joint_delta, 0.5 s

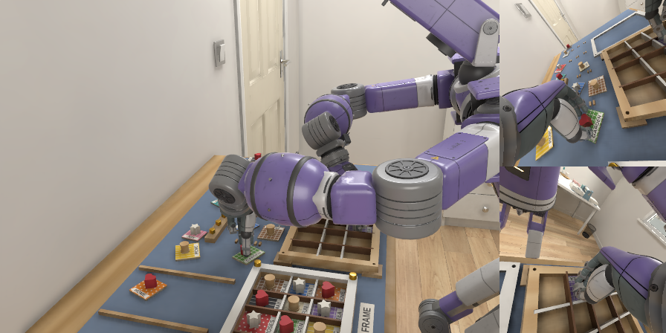R joints 112 5 -89 94 114 -69 -62, 328 151 43, -1 3 -100, -81 58 3, 7, tips 15 34 125, 24 56 126, 6 56 126, -10 43 56. L joints 109 61 -82 79 117 -67 -62, 551 290 37, 0 0 -100, -32 95 0, 31, tips 15 -24 124, 24 -69 125, 6 -70 125, -10 -40 66. Torso joints 373. Base. Camera 289 1052 531, 29 -89 -37, -96 -29 -5

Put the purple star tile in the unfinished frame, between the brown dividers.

R499499500498500497495498t500500500i500500500m500500500r500499500 L500500500500500500500490t500495500i500505500m500505500r500500500 B500500500
